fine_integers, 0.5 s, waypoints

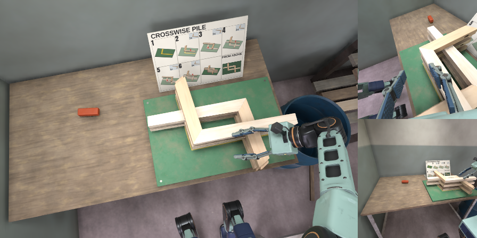R 433 -129 228, 19 72 -67, 97 -24 2, 66. Base. Camera 343 104 1061, 28 -6 -96, -26 -97 -2
43296,-12873,22816,-19592,-15518,-8820,6585,0,0,0

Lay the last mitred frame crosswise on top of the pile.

38328,-12886,24759,-20306,-14529,-9244,6585,-8,0,1
